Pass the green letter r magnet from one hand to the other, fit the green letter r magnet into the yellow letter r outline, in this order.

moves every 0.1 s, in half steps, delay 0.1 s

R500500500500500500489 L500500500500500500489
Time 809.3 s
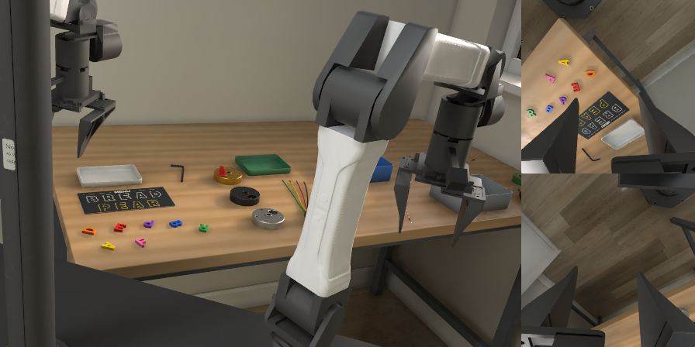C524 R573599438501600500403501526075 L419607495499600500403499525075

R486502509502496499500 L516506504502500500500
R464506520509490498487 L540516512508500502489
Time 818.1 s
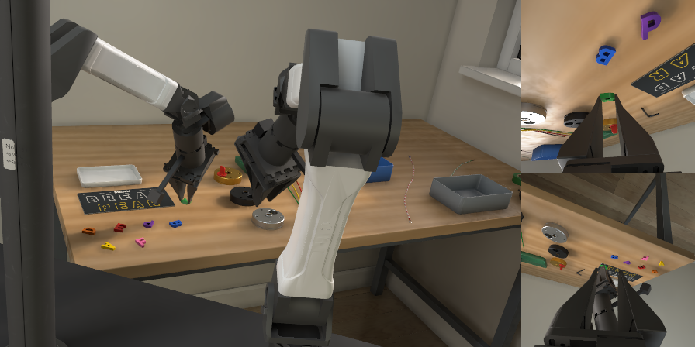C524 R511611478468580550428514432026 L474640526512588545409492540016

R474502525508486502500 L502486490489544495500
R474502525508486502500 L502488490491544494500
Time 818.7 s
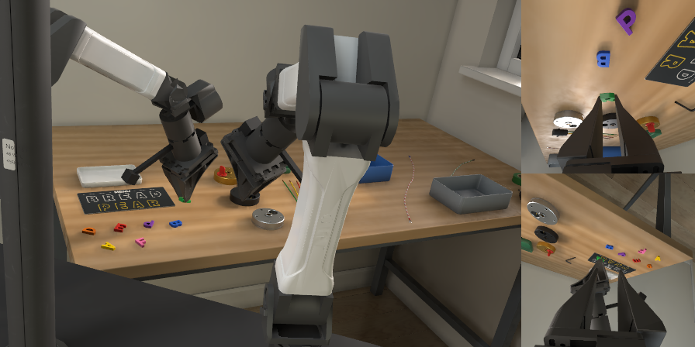C524 R505612484460576551437518425026 L474637522532591527434501575016

R474502523508486502500 L503488488499544487500
R476500523508486502500 L501488488499544485500
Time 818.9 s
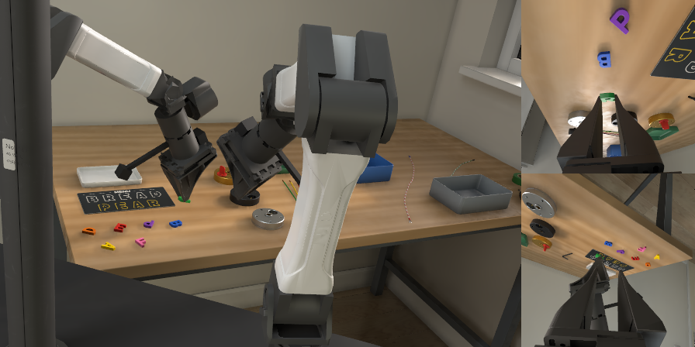C524 R503612486458575551440519422026 L474637521538590522445503583016

R476500523508486502500 L501488488502544484500
R476500523508486502500 L503486488504542484500
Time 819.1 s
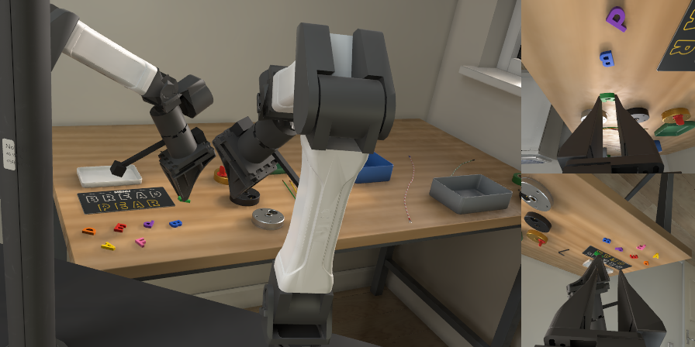C524 R501613487456574551443521420026 L474636520545588515457506590016

R474500523510486502500 L503486488506542483500
R476500523510486502500 L503486488507542481500
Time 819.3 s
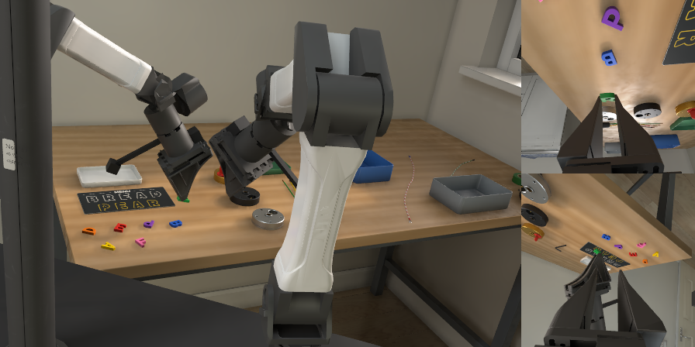C524 R499613489453572551446522419026 L474635519551586510470507595016

R474500523510486502500 L501488488507542479500
R474500523508486502500 L503488488509540480500
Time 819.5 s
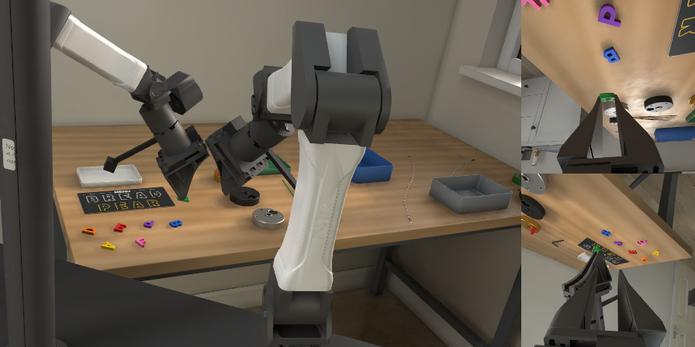C524 R497613491451571551449524418026 L474634518555583506480506598016

R474502525508486502500 L501488488509540478500
R476502525508486502500 L501486488512538476500
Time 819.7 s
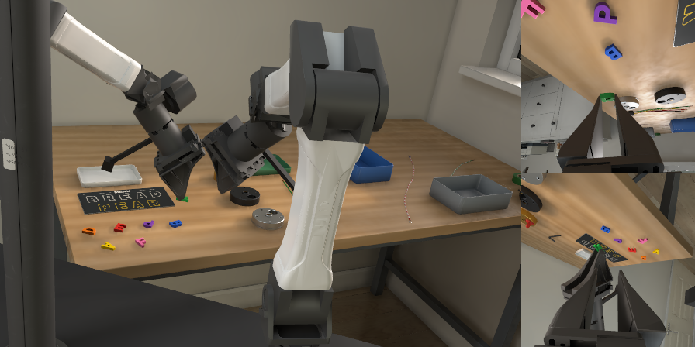C524 R494613493448569550453526416026 L474633516562579499496504600016

R474504525510486502500 L501486488512538474500
R474504525510486502500 L501486486512536474500
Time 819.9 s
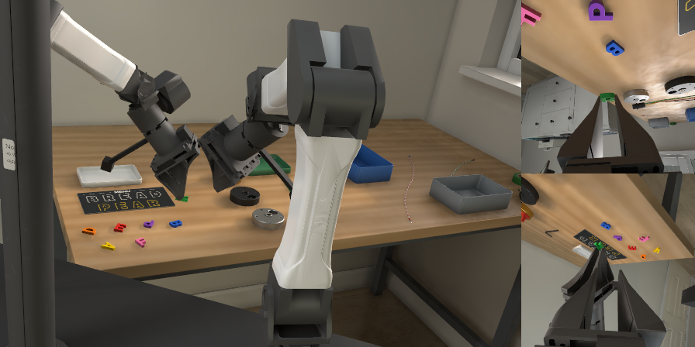C524 R493614494447568550455527415026 L474633515566575495506502600016

R471506526510486502500 L501486486514536475500
R471506528507488504500 L501484486515534473500
